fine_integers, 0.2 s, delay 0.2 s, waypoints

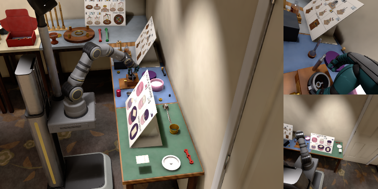R 460 361 98, -13 14 -98, 82 57 -3, 53, tips 12 7 104, 20 72 105, 5 73 105. Base. Camera 269 -1394 1275, 12 78 -62, 99 -15 0
45980,36096,9831,-13671,-26209,-991,5297,1216,666,10436,2043,7160,10505,547,7286,10510,0,0,0

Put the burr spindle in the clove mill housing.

47116,36939,11831,-13635,-26218,-953,3871,1317,1521,10436,2044,6260,10505,549,6403,10513,21,57,1
